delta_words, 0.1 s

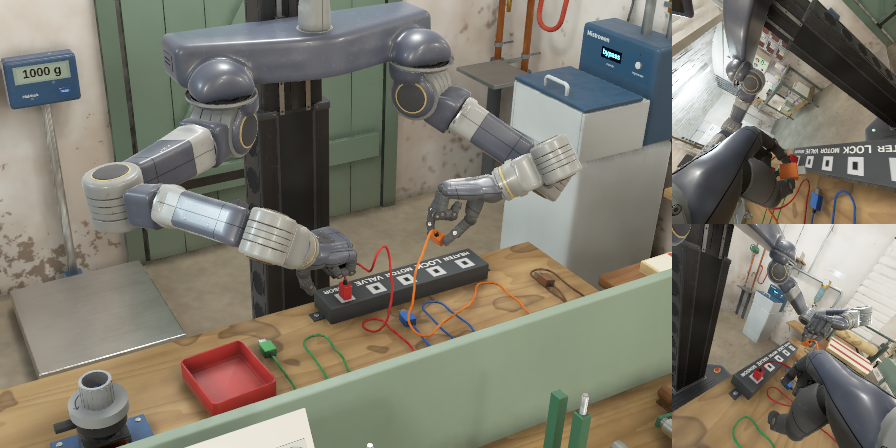R -22 760 1224, 3 94 33, 69 -26 68, 25, tips 15 19 124, 15 74 126, 7 43 74, -10 40 66, -22 39 59. L 181 755 1360, -42 89 -18, 86 33 -38, 6, tips 13 -33 124, 19 -63 125, 7 -45 63, -10 -42 56, -22 -42 51. Base. Camera 900, 0 48 88, 100 0 0

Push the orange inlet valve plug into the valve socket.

R right 2 down 3 near 8 tipaway 2 cw 4 tipleft 5 open 1t500499500i500500500m500500500r500500500l501500500 L left 24 down 1 away 1 tipnear 7 cw 5 tipleft 2 close 6t506472489i500525489m500500500r500499499l501501501
